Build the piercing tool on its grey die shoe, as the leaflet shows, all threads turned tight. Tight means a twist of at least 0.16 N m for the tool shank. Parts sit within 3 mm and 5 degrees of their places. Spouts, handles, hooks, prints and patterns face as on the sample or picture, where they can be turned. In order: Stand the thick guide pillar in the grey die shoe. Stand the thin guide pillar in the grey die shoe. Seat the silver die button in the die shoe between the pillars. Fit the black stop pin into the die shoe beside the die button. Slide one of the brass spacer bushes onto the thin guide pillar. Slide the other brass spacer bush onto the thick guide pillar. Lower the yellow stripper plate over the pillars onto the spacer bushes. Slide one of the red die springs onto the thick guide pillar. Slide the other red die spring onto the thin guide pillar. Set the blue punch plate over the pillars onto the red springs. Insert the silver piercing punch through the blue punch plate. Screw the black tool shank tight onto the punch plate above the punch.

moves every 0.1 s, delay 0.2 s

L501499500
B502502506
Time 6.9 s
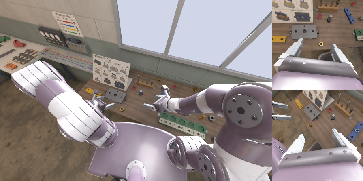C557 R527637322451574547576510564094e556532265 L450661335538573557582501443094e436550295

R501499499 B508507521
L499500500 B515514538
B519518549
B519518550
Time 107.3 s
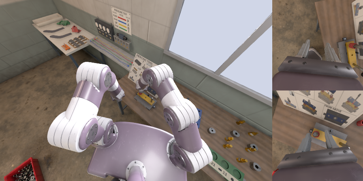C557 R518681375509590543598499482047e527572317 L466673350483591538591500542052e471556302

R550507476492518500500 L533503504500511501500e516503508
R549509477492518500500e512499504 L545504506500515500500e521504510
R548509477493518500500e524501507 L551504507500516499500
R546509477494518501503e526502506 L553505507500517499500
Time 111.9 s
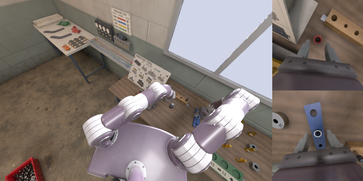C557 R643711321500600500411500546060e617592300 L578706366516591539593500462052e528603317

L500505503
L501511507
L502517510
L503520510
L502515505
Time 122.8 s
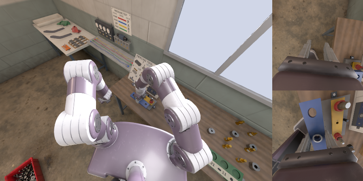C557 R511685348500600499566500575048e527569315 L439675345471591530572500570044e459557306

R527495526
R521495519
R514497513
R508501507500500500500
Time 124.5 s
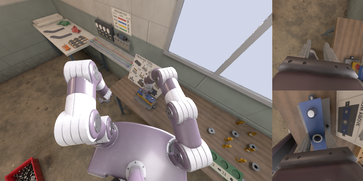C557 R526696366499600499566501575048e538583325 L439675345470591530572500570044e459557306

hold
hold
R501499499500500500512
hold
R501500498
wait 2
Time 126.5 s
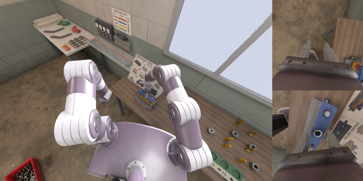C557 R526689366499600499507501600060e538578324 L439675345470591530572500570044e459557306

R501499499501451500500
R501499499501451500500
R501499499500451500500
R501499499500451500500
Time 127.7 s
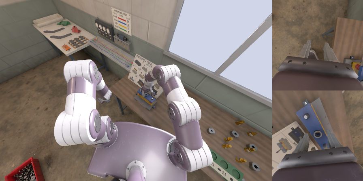C557 R526689366499600500419499441060e538578323 L439675345470591530572500570044e459557306

R532487496499486494495
R542493494498484494500
R547500494498483494496
R549504494498483494500
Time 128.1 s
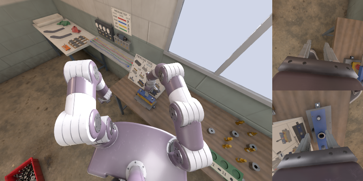C557 R534684365504600499437502422052e542574322 L439675345471591530572500570044e459557306

R550506494498482495496
R551507494498482495500
R551507494498483495496
R551507493499482495500
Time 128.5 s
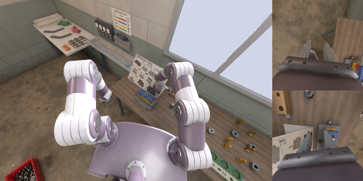C557 R555686364512599498460503408044e551573323 L439675345470591530572500570044e459557306

R551507493499482495497
R550507495499482495500
R549507496500482495500
R549506495501483494500
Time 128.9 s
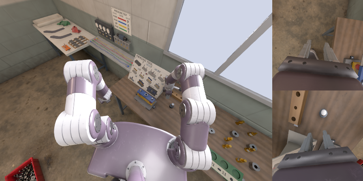C557 R577689362519598500487503401037e563574323 L439675345470591530572500570044e459557306

R548506495501483493500 L500499499
R547506496501483493500
R546506496502483493500
R543505497502484492500
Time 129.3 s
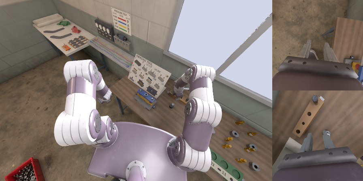C557 R595692360525597505511503401037e574577322 L439675345470591530572500570044e459557306

R539504497502485492500
R532503498502488492500
R522502498501491494500
R512500499501495496500
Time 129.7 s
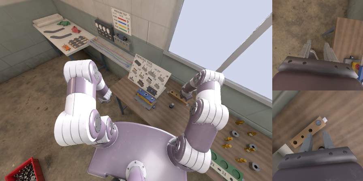C557 R617695359533593516539502408037e584581318 L439675345470591530572500570044e458557306

Re503501501 Le500500500
hold
hold
hold
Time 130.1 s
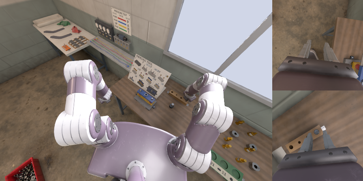C557 R623696359537591520547500412037e587583316 L439675345470591530572500570044e458557306

hold
hold
R499499500
hold
hold
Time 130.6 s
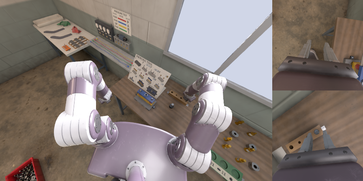C557 R623697359537591520547500412037e587584316 L439676345470591530572500570044e459558306

hold
R502502501
R505506503
R508508504
R510508506
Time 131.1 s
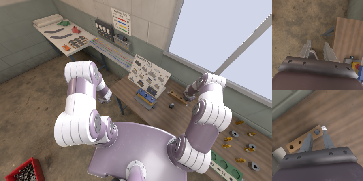C557 R623697360537591520547500412037e587585317 L439676345470591530572500570044e459558306

R507507504
R502505501
hold
hold
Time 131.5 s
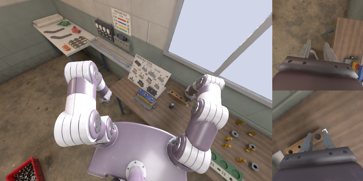C557 R627701362537591520547500411037e589589318 L439676345470591530572500570044e458558306

hold
R500499499500500500463
hold
hold
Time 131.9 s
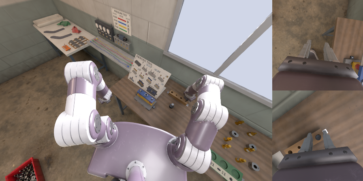C557 R627702362537591520547500412037e590590319 L439676345470591530572500570044e459558306

hold
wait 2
R500493498
R500485498
R500474499
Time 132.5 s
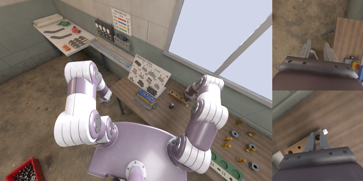C557 R627702362537591520547500412019e590590319 L439676345470591530572500570044e459558306

R496465500
R481466500500497500500
R466473501500492500500
R456481502500490500500
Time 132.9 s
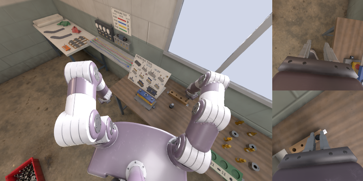C557 R626692362537591520547500412019e588581317 L439676345470591530572500570044e458558306

R451486503499489500500
R448489503499488500500
R449490503500488501500
R449490503500487501500
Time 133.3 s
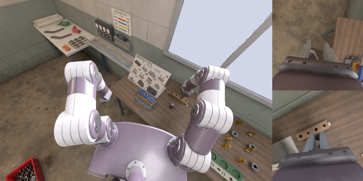C557 R612683363535590524556500417019e578571315 L439676345470591530572500570044e459558306

R449490503500487501500
R449490502500487501500
R448490502500486500500
R448490503500486500500
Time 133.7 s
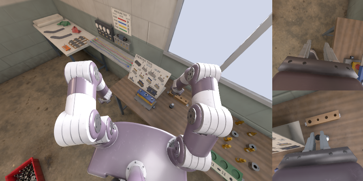C557 R587678365529591531572500431019e565565313 L439676345470591530572500570044e459558306

R449490503500486501500
R449489503500486501500
R449489503500486501500
R448490502500486501500
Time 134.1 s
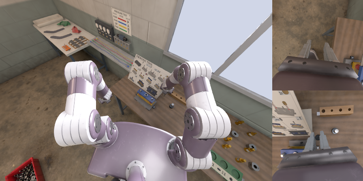C557 R565674366523591536585500447019e554561311 L439676345470591530572500570044e459558306

R449490502500486500500
R449492502500486500500
R452495502500488501500
R465500502500491501500
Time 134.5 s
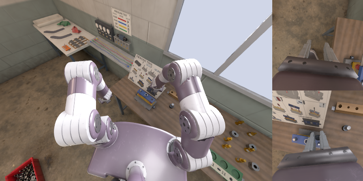C557 R543670367515591540594500466019e543558309 L439676345470591530572500570044e459558306

R481505501500494501500
R492504500
hold
hold
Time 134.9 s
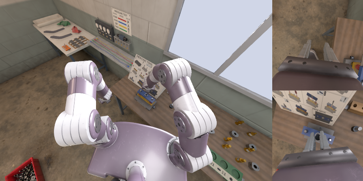C557 R528670368509591541598500479019e536559309 L439676345470591530572500570044e459558306

hold
hold
hold
R501500498
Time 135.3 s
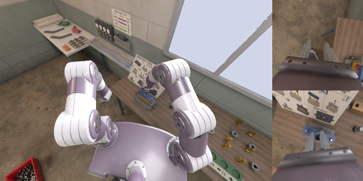C557 R527670368508591541598500480019e535559310 L439676345470591530572500570044e459558306

hold
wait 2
R500504500499500500500
R500510501498500501500
R500517500
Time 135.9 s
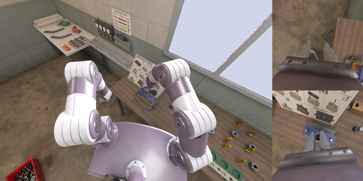C557 R527671368508591541598500480019e535559309 L439676345470591530572500570044e459558306

R500522499
R500526498
R501527498
R501521498
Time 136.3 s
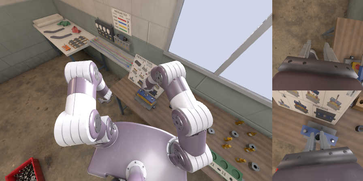C557 R526678369508592539598501480019e535565313 L439676345470591530572500570044e459558306

R501513498
R501509498
R501508498
hold
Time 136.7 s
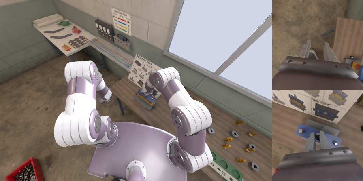C557 R526687368507592539598501480019e534574314 L439676345470591530572500570044e459558306

hold
R501499499
hold
R501499499500500500512
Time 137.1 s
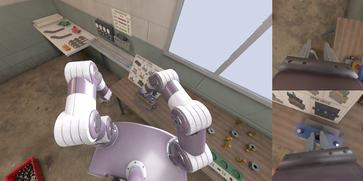C557 R526690368507592539598501480019e534576314 L439676345470591530572500570044e459558306

hold
hold
hold
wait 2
R501497498
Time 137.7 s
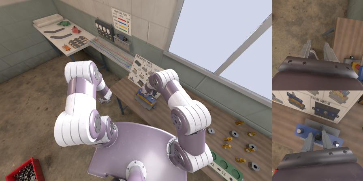C557 R526690368507592539598501480031e534576315 L439676345470591530572500570044e459558306

R501492498
R503486498499501499503
R514483495494504497500
R528485490488506495500
R539497485485509496500
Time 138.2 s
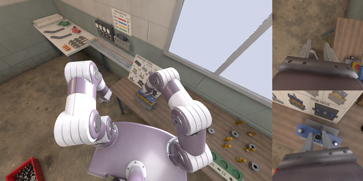C557 R527687368508592539598500479033e534573315 L439676345470591530572500570044e459558306

R545509482485511497505
R549515482486512499500
R550517482487512500500
R549518482490513502500
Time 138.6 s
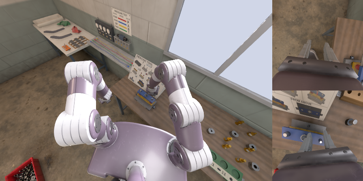C557 R542686363518597519594489468039e540568321 L439676345471591530572500570044e459558306

R548518484492513504503
R548518485495512505500
R547518486498512506500
R546518487501513508500
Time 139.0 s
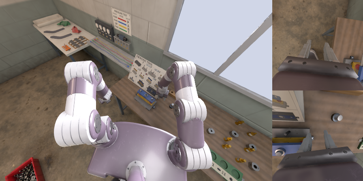C557 R564694356516599499587486453042e556575326 L439676345471591530572500570044e459558306

R544517488503512508500
R534512491504509506500
R522508494504506503500
R511503497503503501500
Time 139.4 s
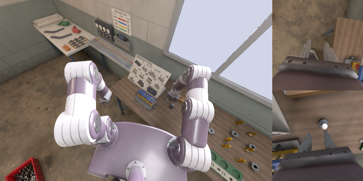C557 R584702351504600497578495437042e575581326 L439676345470591530572500570044e459558306

hold
R499499499
hold
hold
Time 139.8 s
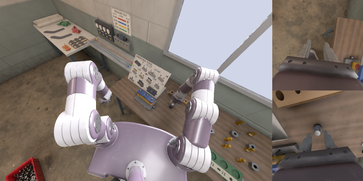C557 R590704350500600501574500433042e581582324 L439676345470591530572500570044e459558306

hold
R499499499
hold
R499499500
hold
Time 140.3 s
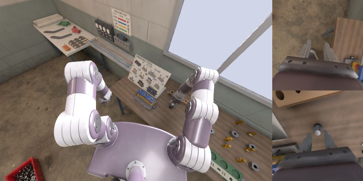C557 R590704350500600501574500433042e581582324 L439676345470591530572500570044e459558306

hold
hold
R499506498
R499514497
R500519498
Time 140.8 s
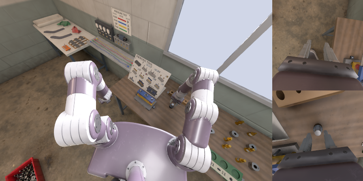C557 R590704350500600501574500433042e581583324 L439676345470591530572500570044e459558306

R500522498
R500517499500500500500
R500509499
R499503499
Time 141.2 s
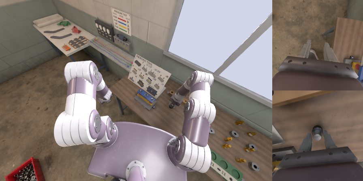C557 R589714350500600500574500433042e582590326 L439676345470591530572500570044e459558306

hold
hold
R500499499500500500460
R500499499500500500460
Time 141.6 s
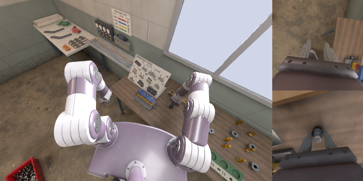C557 R589715350500600500574500433042e582592327 L439676345470591530572500570044e459558306

R500499500500500500476
hold
hold
R500499499
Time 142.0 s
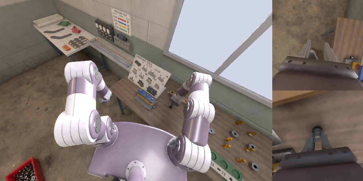C557 R589715350500600500574500433024e582592327 L439676345470591530572500570044e459558306

hold
hold
R500494499
R499487499
R496473501500499500500
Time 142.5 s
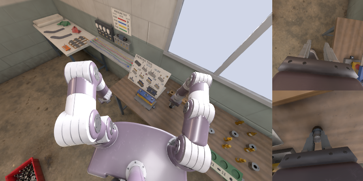C557 R589715350500600500574500433024e582592326 L439676345470591530572500570044e459558306

R490460502500497500500
R479456504500495500500
R470459506500493500500
R462464509499490501500
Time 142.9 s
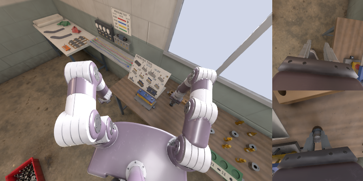C557 R586702351500600500576500435024e579583325 L439676345470591530572500570044e458558306

R458471511499489501500
R454476512500488500500
R452480512500488500500
R451482512500488501500
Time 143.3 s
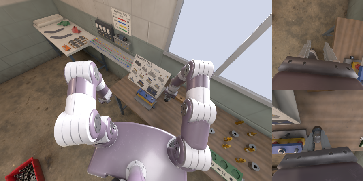C557 R569688355500600500585500447024e567570323 L439676345470591530572500570044e459558306

R452483512500488501500
R451483512500488501500
R450485512500488501500
R451490512500489501500
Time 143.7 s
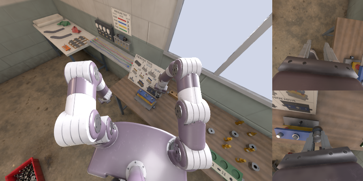C557 R548681360501600500593499463024e553566321 L439676345470591530572500570044e459558306

R454496512501490501500
R469505508501493501500
R484511503
R495509500
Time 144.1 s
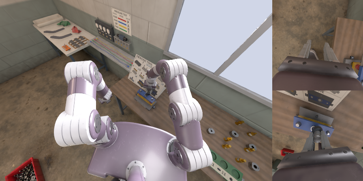C557 R528678365500600500598500478024e541568321 L439676345470591530572500570044e459558306

R500502499500500500500
hold
hold
R500503498501500500500
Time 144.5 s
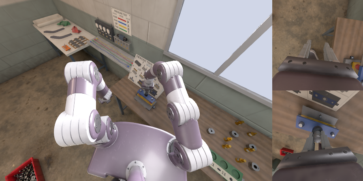C557 R525682366500600500598500480024e538571322 L439676345470591530572500570044e459558305

R501508497502500500500
R502510497
R501507498500504500500
R501503499500522500500
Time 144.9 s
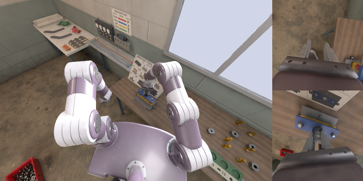C557 R526684365500600501598500480024e538572322 L439676345470591530572500570044e459558306

R500500499501541501500
R500499499501550500500
R500499499501553500500
R501499499501552501500
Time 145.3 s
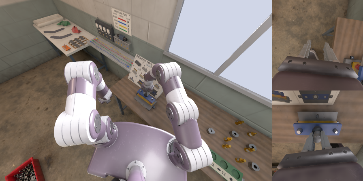C557 R526686365500600501586500449024e538574323 L439676345470591530572500570044e459558306

R501499499501552501500
R501499498501552501500
R501499498501552501500
R501500498500553501500
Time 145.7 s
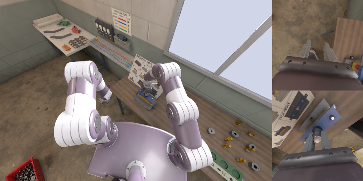C557 R525686366500600501514501401024e537574323 L439676345470591530572500570044e459558305

R502500497500552501500
R502499497500552501500
R501499496500552501500
R501500496500552501500
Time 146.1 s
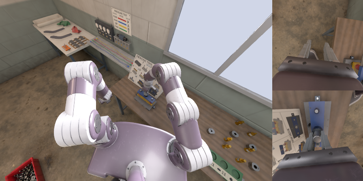C557 R525686366500600502439501421024e537574323 L439676345470591530572500570044e459558305

R501500496500552501500
R501500495500552501500
R501500495500552502500
R500500495499552502500
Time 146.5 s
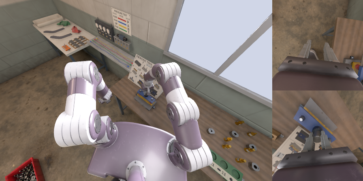C557 R526686366501600502401501489024e537574322 L439676345470591530572500570044e459558305

R500500495499552502500
R500500495500552502500
R500500495500552502500
R499500495500552502500
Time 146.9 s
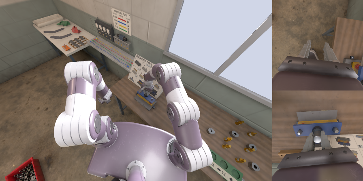C557 R526686366501600502423500563024e537574322 L439676345470591530572500570044e459558305

R499500496500552502500
R499500496500552502500
R498500496500552502500
R498500497500552502500
